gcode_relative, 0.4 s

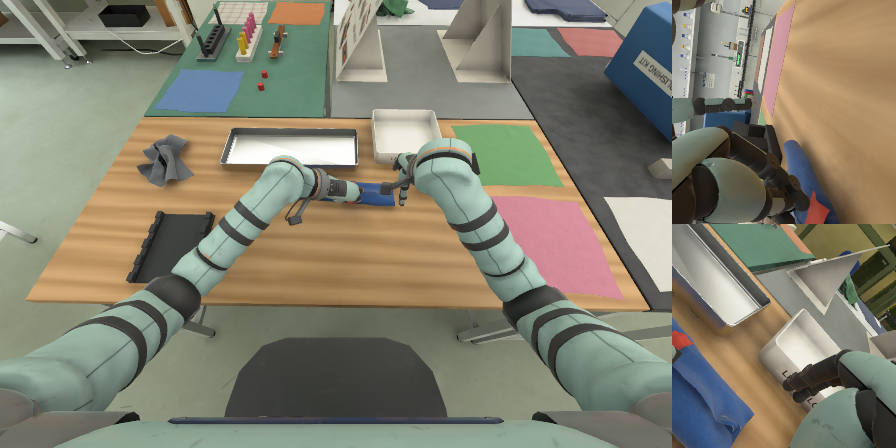R 509 -147 901, 9 0 -100, 100 0 9, 81, tips 13 -8 104, 18 88 105, 3 88 105. L 506 -42 856, 49 -26 -83, 17 96 -21, 0, tips 11 -47 102, 19 -40 103, 4 -36 101. Base. Head 0 52. Camera 134 0 1349, 51 0 -86, 0 -100 0

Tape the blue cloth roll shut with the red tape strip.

T2 G91 G1 X0.0 Y-0.3 Z-9.2 A0.0 B-2.0 C0.1 S0.0
T2 M100 (thumb) -0.3 -4.7 -2.5
T2 M100 (index) 0.4 4.6 -1.1
T2 M100 (middle) 0.1 6.0 -1.1
